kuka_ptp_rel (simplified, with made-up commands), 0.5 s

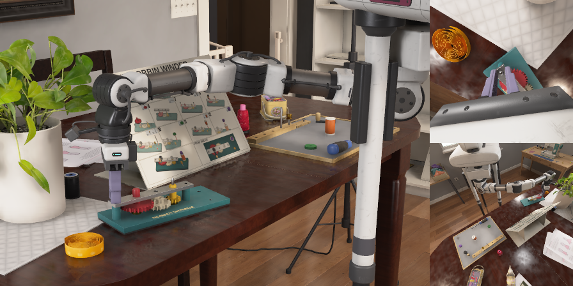R joints -64 99 -96 51 -81 90 33, 252 683 70, 1 3 -100, 99 -15 1, 18. Torso joints 660. Base. Camera -1139 999 583, 90 -35 -27, -37 -93 -1

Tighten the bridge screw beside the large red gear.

PTP_REL {A1 -1.24, A2 -0.76, A3 1.05, A4 -2.55, A5 -0.96, A6 1.67, A7 -42.22}
